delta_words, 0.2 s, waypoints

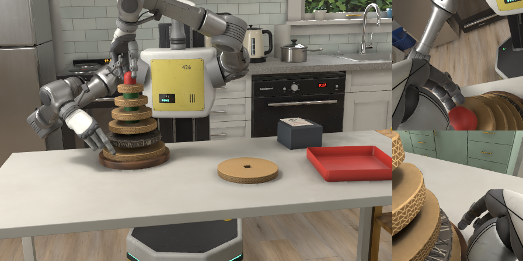R -283 399 1343, 51 82 25, 42 2 -91, 51, tips 11 5 134, 16 97 135, 7 47 81, -10 43 72. L -210 186 1406, 12 98 -19, 56 -22 -80, 43, tips 14 -21 134, 26 -81 135, 7 -80 135, -11 -44 71. Base. Camera 1240, -1 25 97, 100 2 0

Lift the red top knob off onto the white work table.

R down 3 tipaway 0 close 1t500500500i500500500m500500500r500500500 L near 1 close 9t500498500i500506501m500505500r500500498 B500501500
